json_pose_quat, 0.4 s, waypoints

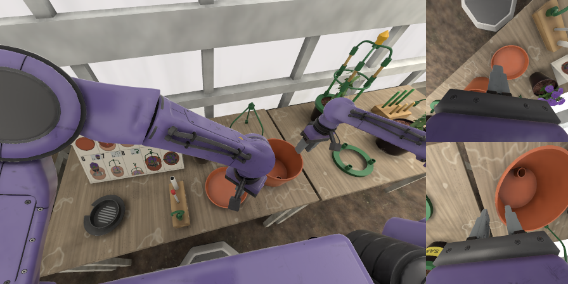R 447 -445 153, -1 12 -99, -7 99 12, 36. L 298 -129 222, 0 0 -100, 72 70 0, 0. Base. Head -10 54. Camera 122 -13 742, 58 -10 -81, -17 -99 0
{"right": {"position": [0.447, -0.445, 0.153], "rotation": [0.003, 0.035, -0.997, -0.062], "gripper": 0.036}, "left": {"position": [0.298, -0.129, 0.222], "rotation": [0.001, 0.389, 0.921, 0.001], "gripper": 0.000}, "base": [0.000, 0.000, 0.000], "head": [-0.173, 0.942]}

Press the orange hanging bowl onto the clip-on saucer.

{"right": {"position": [0.448, -0.439, 0.119], "rotation": [0.002, 0.035, -0.997, -0.063]}, "left": {"position": [0.298, -0.129, 0.223]}}
